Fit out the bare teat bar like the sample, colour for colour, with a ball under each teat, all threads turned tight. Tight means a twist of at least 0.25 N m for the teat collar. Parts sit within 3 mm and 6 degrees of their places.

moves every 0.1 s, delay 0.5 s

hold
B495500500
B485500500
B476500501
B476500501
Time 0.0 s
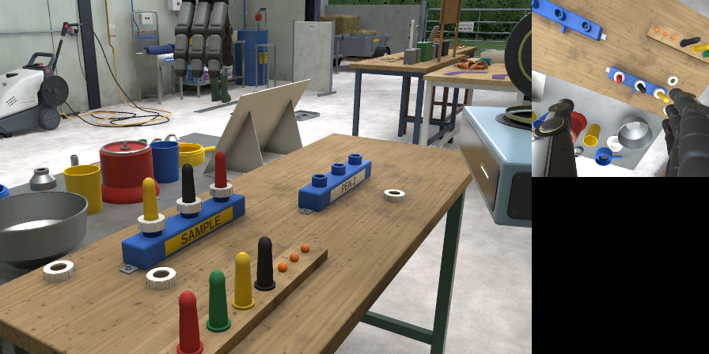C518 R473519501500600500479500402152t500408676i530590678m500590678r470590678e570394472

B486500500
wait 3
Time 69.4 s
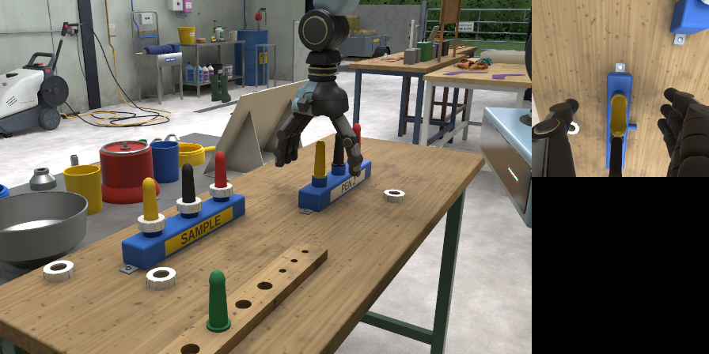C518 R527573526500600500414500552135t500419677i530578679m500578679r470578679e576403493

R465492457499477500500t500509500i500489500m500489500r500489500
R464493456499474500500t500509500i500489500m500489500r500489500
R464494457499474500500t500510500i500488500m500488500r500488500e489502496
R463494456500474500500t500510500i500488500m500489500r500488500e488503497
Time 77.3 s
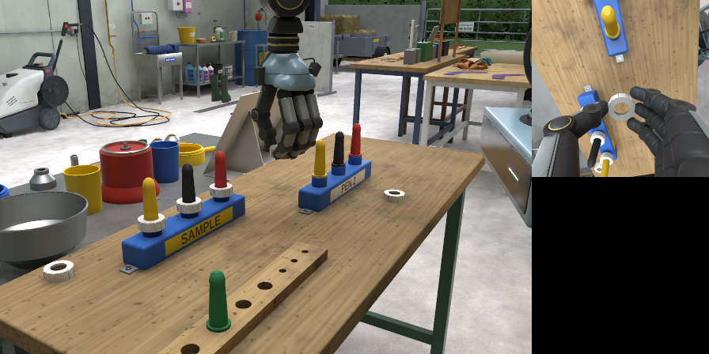C518 R508558501500600500572500431041t500469676i530524677m500533679r470523677e592409512

R523498528500493499500i500501500
R518506522500497499500t500504499m500491498
R511511513
R505512506
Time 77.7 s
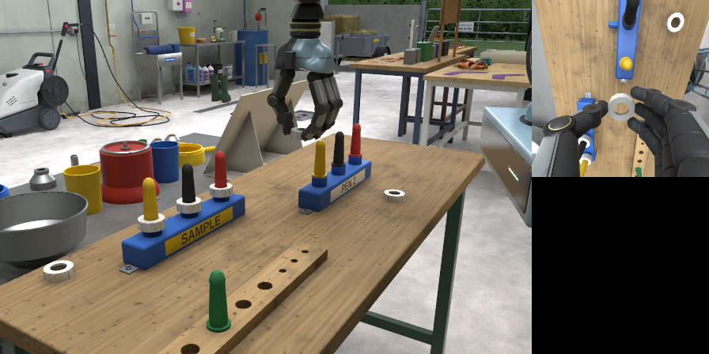C518 R519553515500600500589500455041t500468676i530525677m500533679r470525677e609409516

R501508501t500505499i500499500m500490498
R500504500t500506499r500499500
hold
hold
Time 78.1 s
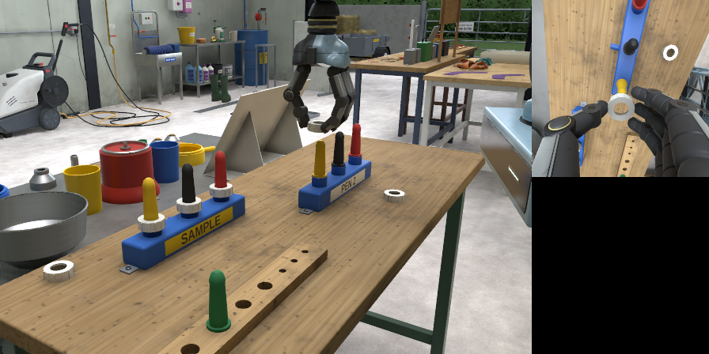C518 R527554525500600500592500461041t500468676i530526677m500533679r470525677e616411519

hold
R500508501t500505499m500492498r500501500
R501517502
R501526502t500504499i500501500
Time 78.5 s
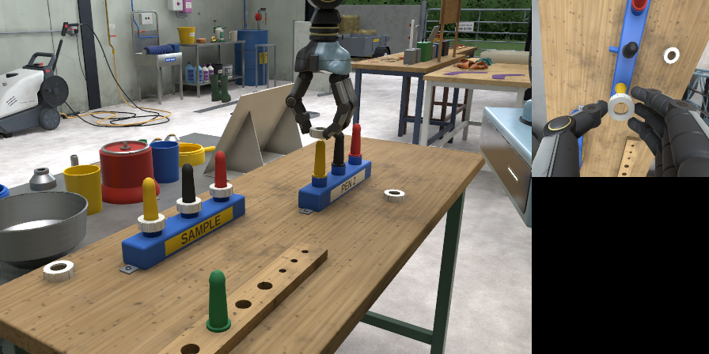C518 R527556525500600500592500461041t500468676i530525677m500532679r470525677e615412520

R501529501
R500530499
R500529499t500505499m500491498
R500525499i500499500
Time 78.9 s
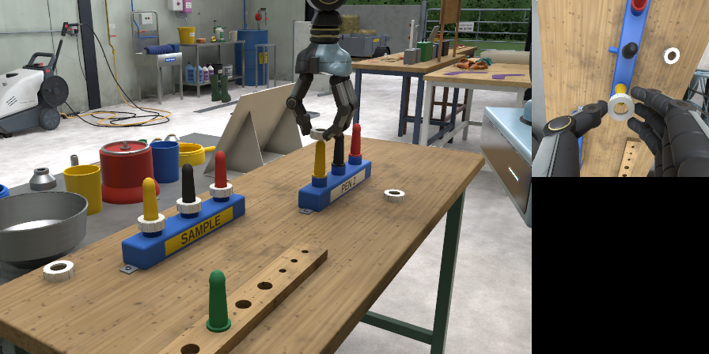C518 R527559526500600500592500461041t500468676i530525677m500532679r470525677e614413522

R500520499
R500513499
R500509500
R500505501
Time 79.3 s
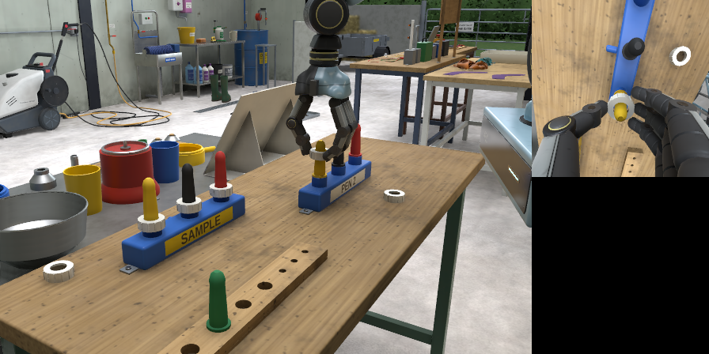C518 R527572526500600500592500461041t500468676i530526677m500532679r470525677e608419528

R500504500500501500500
R500502500500508500500
R500501500500518500500e495496496
R500500500500532500500
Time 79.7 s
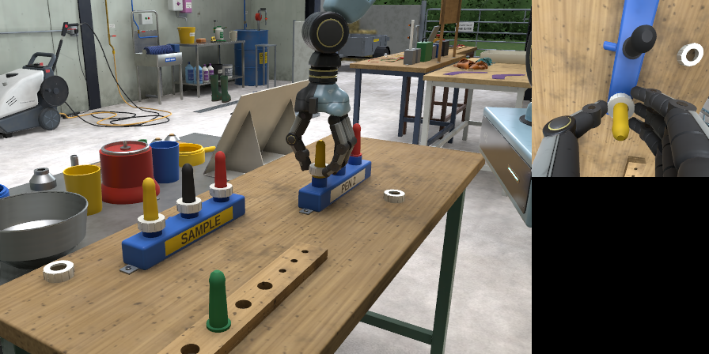C518 R527578526500600500592500461041t500468676i530525677m500532679r470525677e604422531

R500500501500543500500
R500500500500549500500
R500500501500551500500
R500501501500552500500
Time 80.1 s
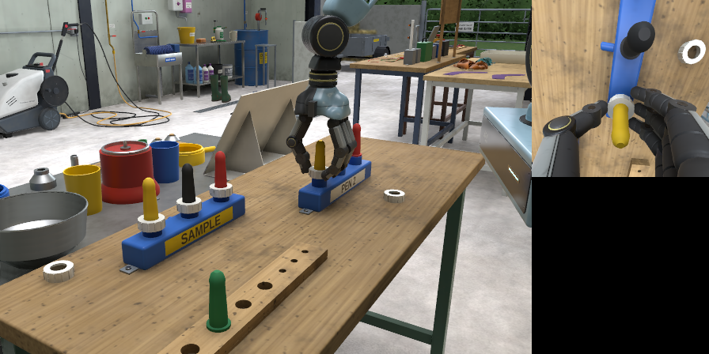C518 R527579526500600500587500450041t500468676i530525677m500532679r470525677e602422530

R501500501500553500500e482489481
R501500500500554500500t500503499i500501500m500492498
R501501501500554500500
R500501501500555499500
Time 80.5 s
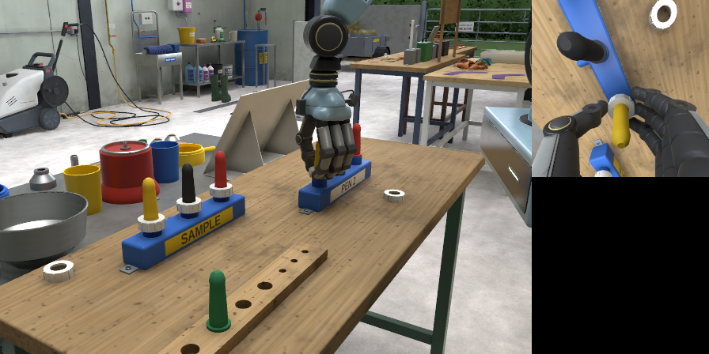C518 R528579526500600500539500408041t500468676i530525677m500532679r470525677e596416523

R501500501500556499500
R501500501500557499500t500503499m500491498
R501501500500557500500t500504499i500499500
R501501500500558500500m500488498r500499500
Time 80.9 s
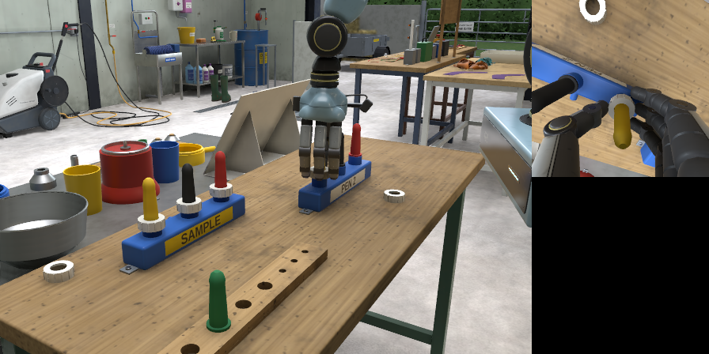C518 R528579526500600500465500406041t500469676i530525677m500533679r470525677e588412515

R501500501500559499500
R501500501500561499500m500490498e481497482
R501501501500562499500
R501501500500562499500m500491498
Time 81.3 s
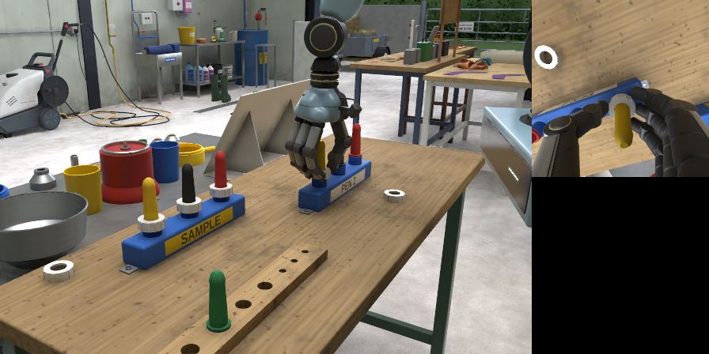C518 R528579526500600500408500460041t500469676i530526677m500534678r470525677e580409507

R501501500500562499500r500501500
R501501500500562499500t500503499i500501500
R501501501500562500500m500491498
R500501501500562500500
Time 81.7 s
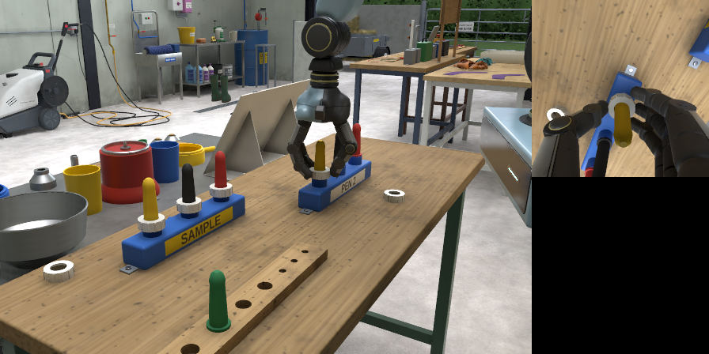C518 R528579526500600500410500543041t500469676i530525677m500533679r470525677e573407499

R500500500500563499500t500507499i500499500m500491498r500499500
R500500500500562499500t500509498i500498500m500491498r500498500e480502480
R500501501501562499500t500510498
R501501501501560499500
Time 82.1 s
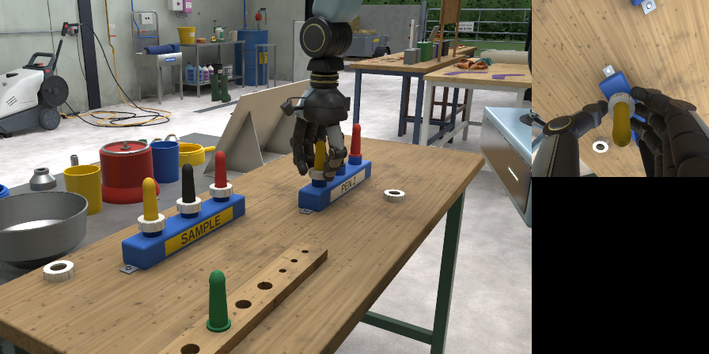C518 R528579526500600499475500597041t500468676i530525677m500532678r470525677e565407491

R500501501501559499500t500509498m500492498
R501501502500559500500t500508498i500501500m500493498r500501500
R501501502500559500500e481506483
R501501502501558499500t500507498
